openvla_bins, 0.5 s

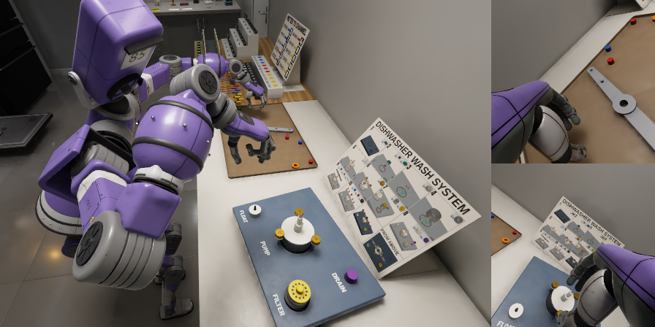R 10 -15 614, 1 75 66, 98 -15 15, 39, tips 15 20 125, 24 74 126, 6 74 126, -10 40 66. L 51 -290 1305, 1 74 67, -99 -10 12, 30, tips 15 -24 124, 23 -69 125, 6 -69 125, -10 -41 66. Base. Camera 730, -1 -75 -66

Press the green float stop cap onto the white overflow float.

128 128 128 128 128 128 106 128 128 128 128 128 128 128 128 128 128 128 128 128 128 128 128 128 128 80 128 128 128 128 128 128 128 128 128 128 128 128 159 126 170
